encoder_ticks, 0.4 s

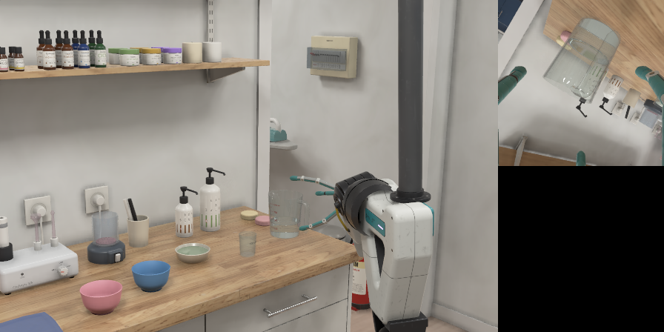R joints -16 4 122 124 -97 82 51, 53 -675 146, 71 -67 -23, 69 73 -1, 175, tips 0 -96 200, 83 48 200, -83 48 200. Torso joints 313. Base. Camera 593 1285 730, -17 -96 -23, -98 17 1
1865,2096,3434,3463,947,2983,2629,175,0,-96,200,83,48,200,-83,48,200,313,0,0,2048

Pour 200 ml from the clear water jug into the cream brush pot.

1881,2080,3438,3455,956,2974,2602,175,0,-96,200,83,48,200,-83,48,200,313,0,0,2048
